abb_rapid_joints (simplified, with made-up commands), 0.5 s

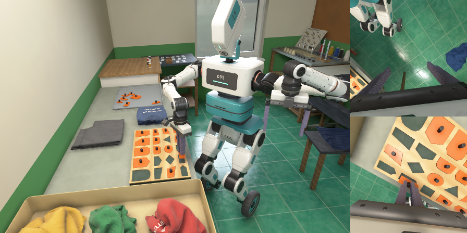R joints 86 -3 -84 56 -97 93 76, 531 41 839, 0 0 -100, -30 -95 0, 13. L joints 162 84 -132 113 -72 115 -129, 320 430 1015, 0 0 -100, -35 94 0, 128. Torso joints 278. Base. Camera 1216 702 1529, -62 -63 -46, -70 72 -4
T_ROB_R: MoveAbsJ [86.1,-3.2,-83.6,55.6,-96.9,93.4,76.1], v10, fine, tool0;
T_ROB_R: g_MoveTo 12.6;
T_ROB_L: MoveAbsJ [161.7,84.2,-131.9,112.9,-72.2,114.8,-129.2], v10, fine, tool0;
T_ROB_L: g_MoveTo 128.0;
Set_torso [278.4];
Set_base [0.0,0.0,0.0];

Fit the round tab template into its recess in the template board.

T_ROB_R: MoveAbsJ [85.1,-3.8,-84.1,54.4,-97.6,92.0,75.4], v20, fine, tool0;
T_ROB_R: g_MoveTo 6.5;
T_ROB_L: MoveAbsJ [161.7,84.2,-131.9,112.8,-72.1,114.8,-129.3], v10, fine, tool0;
